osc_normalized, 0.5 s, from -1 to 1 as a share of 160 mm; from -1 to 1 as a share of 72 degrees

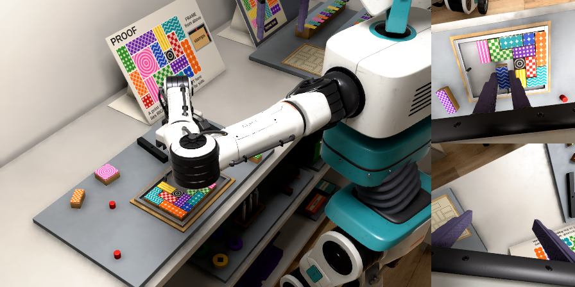R 498 -82 263, 1 1 -100, 26 97 1, 128. L 324 414 83, 0 0 -100, -29 96 0, 23. Base. Camera -518 945 992, 61 -47 -63, -61 -79 0

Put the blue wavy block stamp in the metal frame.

[0.000, 0.000, 0.000, 0.000, 0.000, 0.000, -1.00, -0.001, 0.006, -0.129, 0.000, 0.000, 0.000, 0.81, 0.000, 0.000, 0.000]
